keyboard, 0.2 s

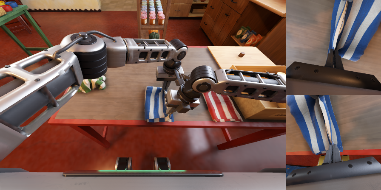R 119 420 212, -25 97 0, 97 25 1, 2. L 114 421 349, -3 100 0, -100 -3 -1, 4. Base. Head 0 54. Camera 1255, 0 81 58, 100 0 0

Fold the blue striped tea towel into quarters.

R> d4 f4 L> d4 f4
